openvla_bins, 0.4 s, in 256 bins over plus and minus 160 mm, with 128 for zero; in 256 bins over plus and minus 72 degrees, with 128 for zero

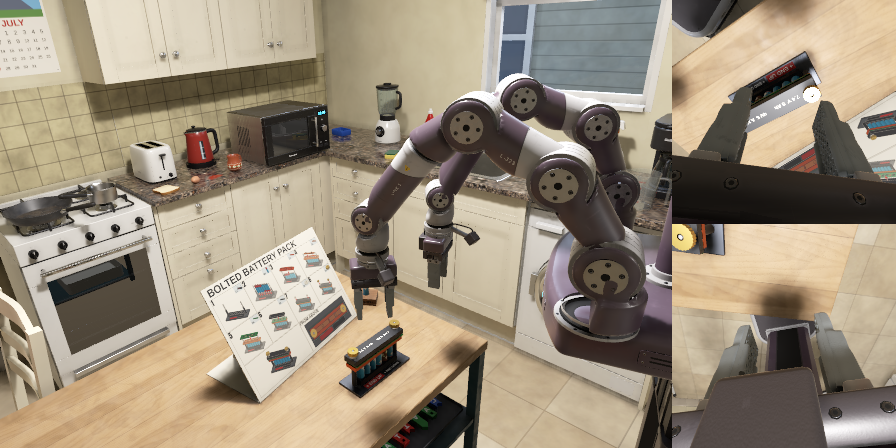R 260 136 1213, 7 91 40, 46 -38 80, 52. L 83 189 1034, 6 92 40, -100 8 -2, 54. Base. Camera 831, -5 -92 -40

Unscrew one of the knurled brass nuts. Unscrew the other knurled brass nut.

66 155 116 128 128 128 106 106 150 161 131 182 152 106 128 128 128
